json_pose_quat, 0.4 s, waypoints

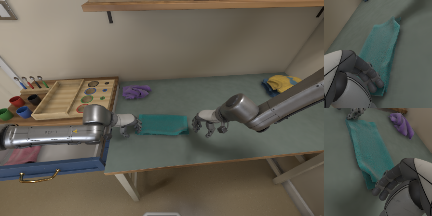R 497 -189 857, -9 -8 -99, 72 68 -12, 39, tips 14 23 134, 25 78 136, 7 79 135, -11 79 131. L 525 151 806, 3 -3 -100, -58 81 -4, 39, tips 14 -23 134, 25 -79 135, 7 -79 135, -12 -79 132. Base. Head 0 46. Camera 136 0 1396, 69 0 -72, 0 -100 0
{"right": {"position": [0.497, -0.189, 0.857], "rotation": [0.026, -0.397, -0.916, 0.056], "gripper": 0.039, "thumb": [0.014, 0.023, 0.134], "index": [0.025, 0.078, 0.136], "middle": [0.007, 0.079, 0.135], "ring": [-0.011, 0.079, 0.131]}, "left": {"position": [0.525, 0.151, 0.806], "rotation": [0.007, -0.305, 0.952, -0.020], "gripper": 0.039, "thumb": [0.014, -0.023, 0.134], "index": [0.025, -0.079, 0.135], "middle": [0.007, -0.079, 0.135], "ring": [-0.012, -0.079, 0.132]}, "base": [0.000, 0.000, 0.000], "head": [0.001, 0.801]}

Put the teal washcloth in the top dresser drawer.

{"right": {"middle": [0.007, 0.078, 0.135]}, "left": {"position": [0.510, 0.164, 0.807], "rotation": [0.004, -0.305, 0.952, -0.006], "gripper": 0.047, "thumb": [0.014, -0.019, 0.134], "index": [0.025, -0.082, 0.135], "middle": [0.007, -0.082, 0.135], "ring": [-0.012, -0.082, 0.132]}}
